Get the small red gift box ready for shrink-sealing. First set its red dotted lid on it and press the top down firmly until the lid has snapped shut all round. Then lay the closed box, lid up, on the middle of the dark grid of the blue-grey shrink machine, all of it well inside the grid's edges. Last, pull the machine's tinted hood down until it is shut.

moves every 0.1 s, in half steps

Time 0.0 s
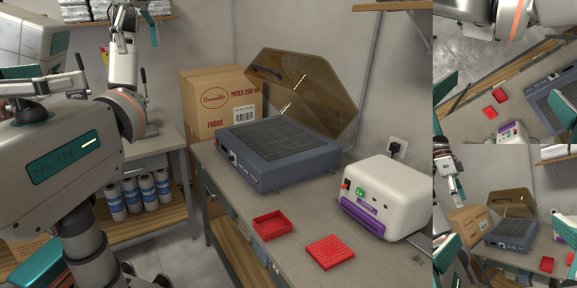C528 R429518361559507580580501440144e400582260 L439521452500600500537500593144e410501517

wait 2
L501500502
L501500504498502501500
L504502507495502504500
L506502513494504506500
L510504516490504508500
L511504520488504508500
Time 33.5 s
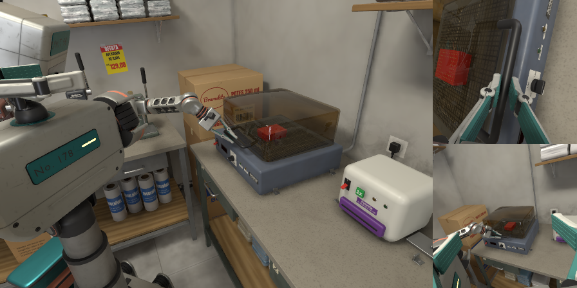C528 R429518361559507580580501440144e400582260 L506637529570572498431566470015e381601557

L497516497
L497514497
L497514497
hold
hold
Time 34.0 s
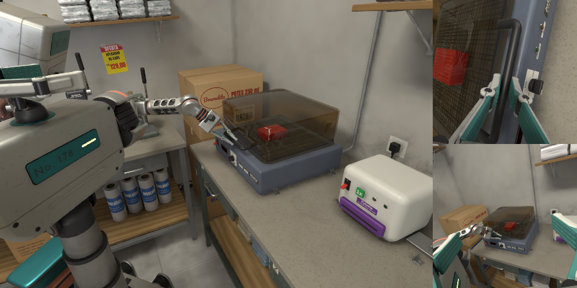C528 R429518361559507580580501440144e400582260 L506639529570572498431566470015e381601556

hold
hold
L500500500500500500500
hold
hold
hold
L500500500500500500513
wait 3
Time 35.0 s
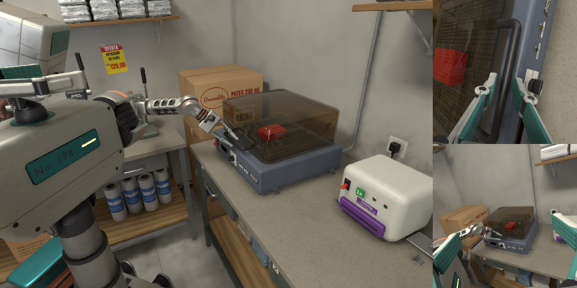C528 R429518361559507580580501440144e400582260 L506639529570572498431566470028e381601556

hold
hold
L496494499500500500504
L483482499499500503500
L465464497499500503515
L447442488498500507500
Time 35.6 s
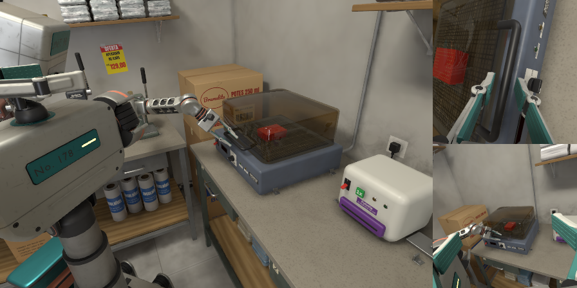C528 R429518361559507580580501440144e400582260 L504637529569572498431565470045e379600556

L436428479497500510517e471470495
L434422467494500515500e479464501
L437428464493500517509e491466503
L449440467493500517500e500468506
L462456475494500515500
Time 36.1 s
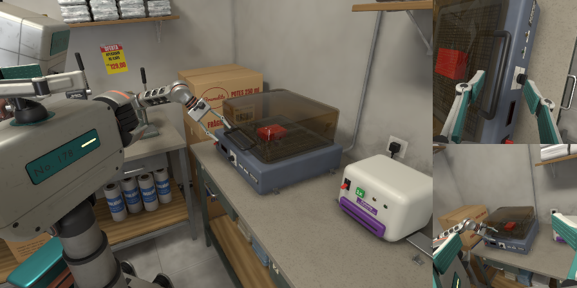C528 R429518361559507580580501440144e400582260 L493624524563577496426559468069e375594556

L475474483
L489486491
hold
hold
hold
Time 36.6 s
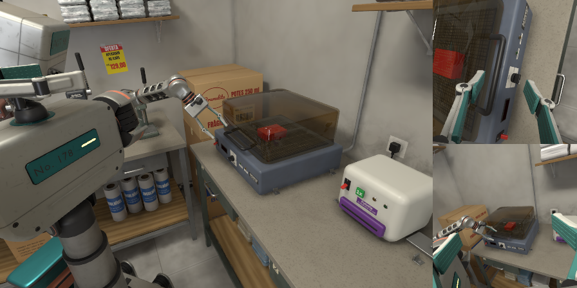C528 R429518361559507580580501440144e400582260 L490621522560580495424555467069e376592557

hold
hold
L500502500
L501502502
hold
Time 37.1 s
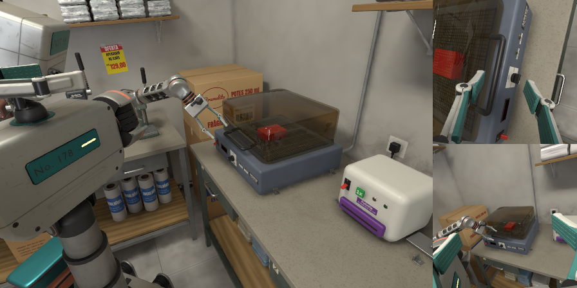C528 R429518361559507580580501440144e400582260 L490621522560580495424555467069e376592557

hold
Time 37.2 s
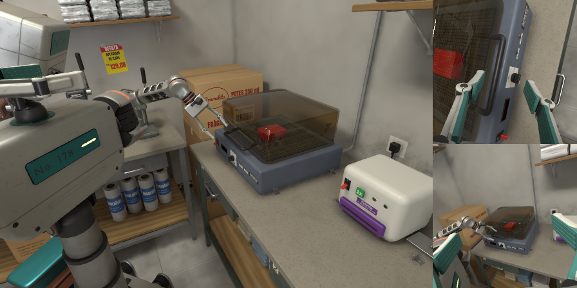C528 R429518361559507580580501440144e400582260 L490621522560580495424555467069e376592557

hold
hold
hold
hold
hold
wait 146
done
